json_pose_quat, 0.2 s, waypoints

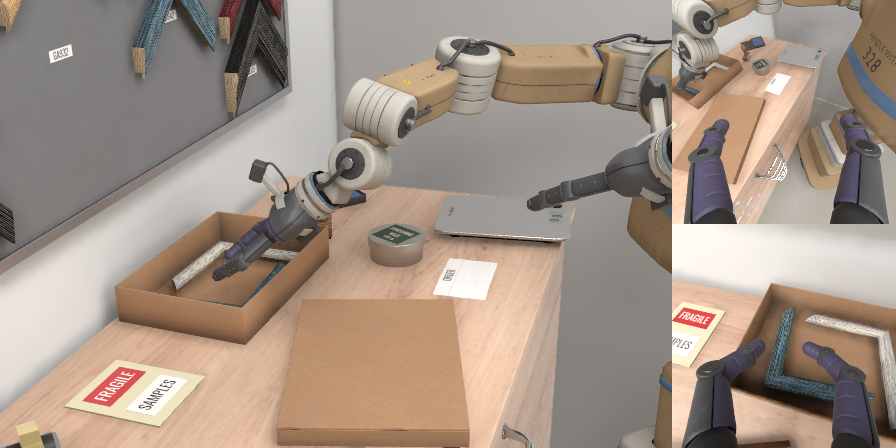R 687 -283 84, 68 -40 -61, -50 -87 0, 43, tips 0 -30 146, 0 29 147. L 367 93 252, -14 -81 -56, -98 21 -5, 126, tips 0 75 146, 0 -74 147. Camera 947 812 605, -33 -86 -39, -93 37 -3
{"right": {"position": [0.687, -0.283, 0.084], "rotation": [0.115, 0.868, -0.232, 0.424], "gripper": 0.043, "thumb": [0.000, -0.030, 0.146], "index": [0.000, 0.029, 0.147]}, "left": {"position": [0.367, 0.093, 0.252], "rotation": [0.349, 0.548, -0.694, 0.310], "gripper": 0.126, "thumb": [0.000, 0.075, 0.146], "index": [0.000, -0.074, 0.147]}}

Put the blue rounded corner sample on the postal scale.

{"right": {"position": [0.698, -0.286, 0.069], "rotation": [0.112, 0.872, -0.233, 0.416], "thumb": [0.000, -0.030, 0.145], "index": [0.000, 0.029, 0.146]}}
